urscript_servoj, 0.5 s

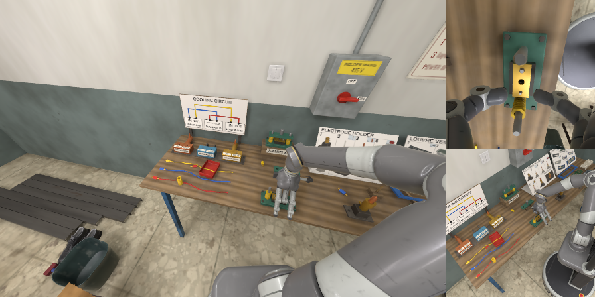R joints 83 33 74 124 -60 58 -163, 475 -159 84, 7 -2 -100, -96 27 -8, 37, tips 0 -31 157, 30 124 157, 0 29 160, -30 124 157. Torso joints 665. Base. Camera 26 154 746, 78 -2 -63, -3 -100 0
servoj([1.4468, 0.5800, 1.2884, 2.1622, -1.0395, 1.0192, -2.8473])
rq_move(193)
set_thumb([0.000, -0.031, 0.157])
set_index([0.030, 0.124, 0.157])
set_middle([0.000, 0.029, 0.160])
set_ring([-0.030, 0.124, 0.157])
set_torso([0.665])
set_base([0.000, 0.000, 0.0000])

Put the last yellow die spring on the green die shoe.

servoj([1.4456, 0.5811, 1.2874, 2.1616, -1.0398, 1.0195, -2.8475])
rq_move(38)
set_thumb([0.000, -0.084, 0.178])
set_index([0.030, 0.094, 0.177])
set_middle([0.000, 0.080, 0.179])
set_ring([-0.030, 0.095, 0.176])
set_base([0.000, 0.000, -0.0004])
